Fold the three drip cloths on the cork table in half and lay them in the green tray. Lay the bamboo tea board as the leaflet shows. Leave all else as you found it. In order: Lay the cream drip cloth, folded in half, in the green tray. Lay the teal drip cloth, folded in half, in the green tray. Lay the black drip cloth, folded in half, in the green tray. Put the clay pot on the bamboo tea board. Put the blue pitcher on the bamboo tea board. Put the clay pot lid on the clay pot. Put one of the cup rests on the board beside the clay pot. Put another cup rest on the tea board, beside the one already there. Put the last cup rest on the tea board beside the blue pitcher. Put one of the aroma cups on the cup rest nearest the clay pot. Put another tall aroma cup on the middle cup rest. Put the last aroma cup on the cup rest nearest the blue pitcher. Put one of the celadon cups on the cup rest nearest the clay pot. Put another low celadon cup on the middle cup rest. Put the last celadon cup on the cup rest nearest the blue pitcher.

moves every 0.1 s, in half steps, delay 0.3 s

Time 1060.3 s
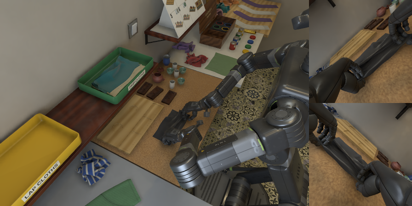C546 R551754467490600500406491534006t515539622i521560624m504561625r488558622l472560609e634686512 L525753428494600508576510435007t515462623i521441625m504439625r487442622l472440609e529668341

Rt501506498
Ri499495498r500499500l500499500 Li499507498
Rt501507498i499494498m500496499r500499500 Lr500501500
Rl500499500 Lm500502500l500501500
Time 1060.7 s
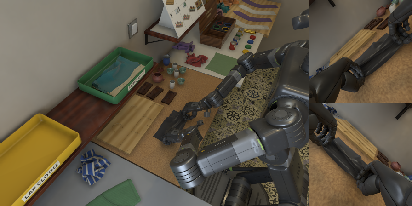C546 R551754467490600501406490534000t516543621i521558624m504557624r488555622l473557609e634686512 L526754427495600508576509435000t516457622i521443624m504442624r487445622l472443609e529668341

Rr500499500
Rm500495499r500499500l500499500 Lt500491497
Rt501507497i500493498 Lm501503500
Rr500499500 Li500508498r500501500
R507502500l500499500 L501500498l500501500
R506500502t501508497 L501498498t501490496m500503499r500501500
R506496502r500499500 L501492498i499509497r500501500l500502500
R503490502 L500488500m500504499r500501500
R502484501i500493498 L500482500
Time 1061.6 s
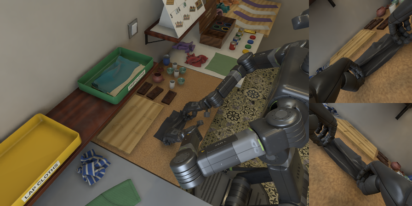C546 R551754467490600501406491534000t516544621i521558624m504556625r488553622l472555609e634686512 L526754427495600508576509435000t516457622i522444625m504442625r487447622l472444609e529668341

R500480500m501497499l500499500 L500482503r500501500
R500482500 L500482503t501489496
R499482502t501509497i499493498m500496499 L499482502i499509497
R496482502r500499500 L499480502
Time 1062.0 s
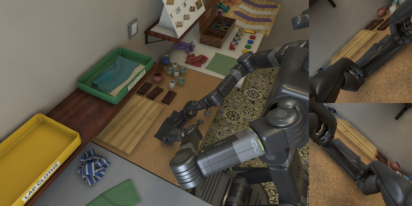C546 R551752467491600500406491534000t516544622i521557625m504555625r488552622l472555609e634686513 L526751427495600508576509435000t516457622i521444625m504445624r487448622l472446609e529667340

R496482502i499492497 L499482502m500502499r500501500l500501500
R496482502t501510496m500496498r500498500l500499500 L498482503t501488495
R496482502e492488507 L498484503e493484502
R495482504 L498482503500502500500
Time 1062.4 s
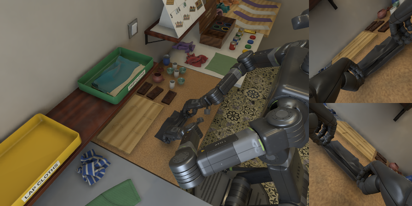C546 R551749467491600500406491534000t515544622i521557625m504554625r488552622l472554609e634685514 L525748428495600508576509435000t516457623i521444625m504445624r487448622l472446609e528666340

R493484502 L498484503
R493486502500498500500 L498486503
R493486502 L496486505
R496488502 L496488505
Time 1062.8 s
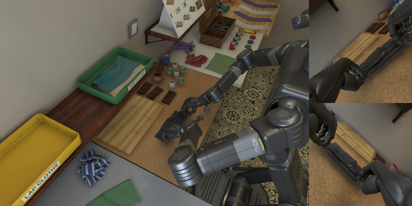C546 R550746468491600500406491534000t515544622i521557625m503554625r488550622l472553609e632683515 L524745429495600508575509435000t516457623i521444625m504445624r487449622l472447609e527663340

R498492503 L498490503
R499494502
hold
hold
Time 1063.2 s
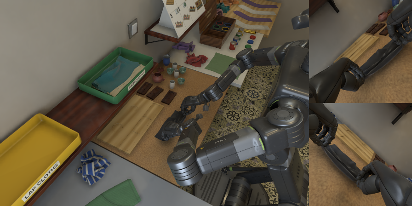C546 R548743468491600500406491533000t515544622i521557625m503554625r488550622l472553609e631682515 L523743429495600508575509435000t516457623i521444625m504445624r487449622l472447609e527662340

hold
R500492500 L500492500
R497488500 L499486502
R495480504 L496478505
R492474504 L495474506
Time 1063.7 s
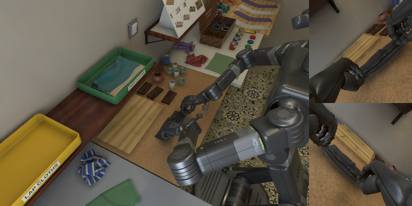C546 R548743469491600500406491533000t515544622i521557625m503554625r488550622l472553609e631681515 L523743429495600508575509435000t516457623i521444625m504445624r487449622l472447609e527662340

R491470506 L494470505
R492472504 L495472504
R494472505 L495472504
R495470504 L496472505
